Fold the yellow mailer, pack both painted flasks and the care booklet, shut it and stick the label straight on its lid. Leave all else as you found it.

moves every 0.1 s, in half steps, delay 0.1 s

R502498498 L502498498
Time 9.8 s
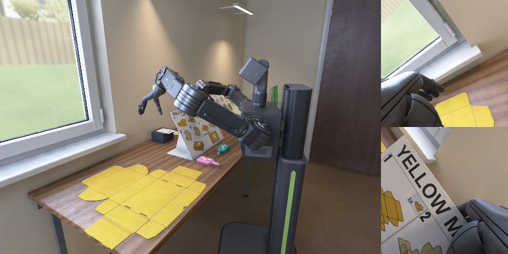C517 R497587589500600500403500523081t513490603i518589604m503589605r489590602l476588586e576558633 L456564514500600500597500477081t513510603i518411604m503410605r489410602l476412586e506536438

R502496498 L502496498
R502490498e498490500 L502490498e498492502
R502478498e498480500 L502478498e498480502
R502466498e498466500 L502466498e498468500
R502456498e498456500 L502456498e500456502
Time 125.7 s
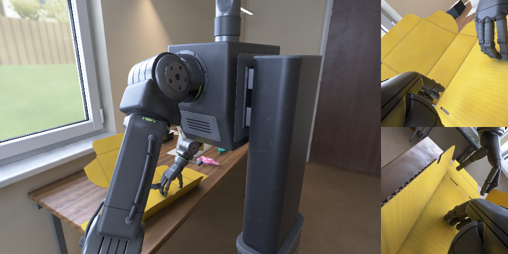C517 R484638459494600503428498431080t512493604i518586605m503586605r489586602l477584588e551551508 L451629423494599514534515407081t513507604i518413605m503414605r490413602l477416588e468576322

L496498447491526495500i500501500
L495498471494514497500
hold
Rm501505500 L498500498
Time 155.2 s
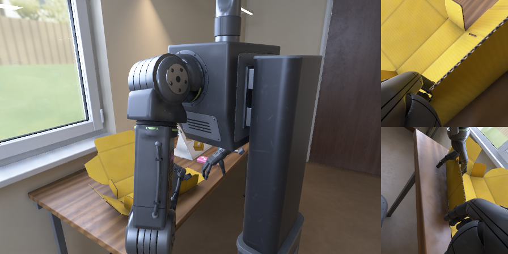C517 R530629470500600500406500467079t513494604i517585605m503586605r489586602l477584588e597534504 L473638437498600502570503429077t513503605i516417606m502409604r490419602l477420590e484588344

R418502496
R407500519e428522528
R402498531
R398496528
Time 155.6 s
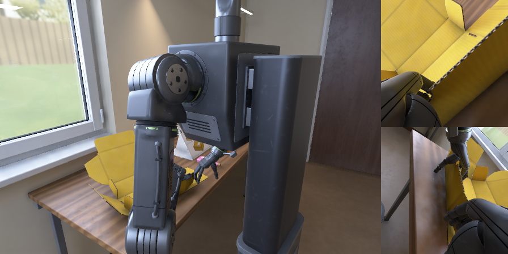C517 R518630469500600500406500467079t513494604i517585605m503586605r489586602l477584588e587539508 L473638437498600502570503429077t513503605i516417606m502409604r490419602l477420590e484588344

R398498508 Lt500503500r500495500l499495498
R403498487 Lt500505500i502497499m502506502
R420496462 Lm502507502
R440494447 Lt500503499i502496499m502508502l500498499
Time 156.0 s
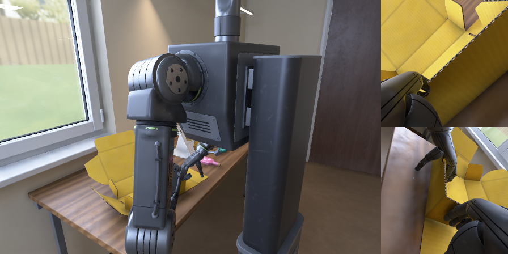C517 R501629470500600499406500467079t513494604i517584606m504585605r490586602l477584588e573544511 L473638437498600502570503429081t513507604i516417606m502409604r489414603l476416588e484588344

R461494439i501502500 Li502496498m503509502
R477494439i501503500 Li503495498m503510502
R489496456 Li503496498m503511503
R494496479 Lt499500500i503495498m503512503
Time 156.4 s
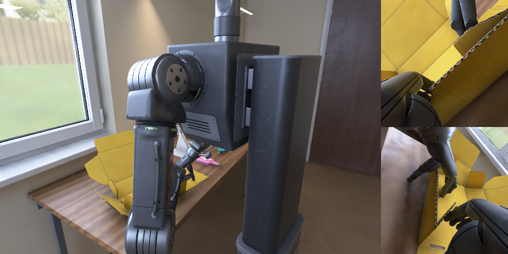C517 R495628460500600500406500467079t513494604i517585605m503586605r490586602l477584588e568549509 L473638437497600502570503429081t513508604i517417606m502409604r489414602l476415587e484588344

R484490514 Li502495497m503513503
R475480543500498502500 Li502494497m503514503
R473462559495494505500i501503499 Lt500499500i502492496m503515503
R481446562489488509500 Li502492496m503516503
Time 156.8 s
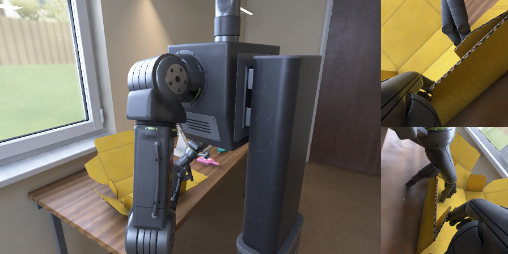C517 R492626463500600500406500466079t513494605i518584606m503586605r489586602l477584588e567546511 L473638437497600502570504429081t513508604i518416606m503410604r489414602l476415587e484588344

R491438561482482512500i500502499e494398538 Lt500498500i501492496
R497438560478480516500i500501500e472380537 Li500495497m503517502
R498454552480484514500 Lt500497500i499501500
R498470548485490510500 Lt500496501i499503501m503518502
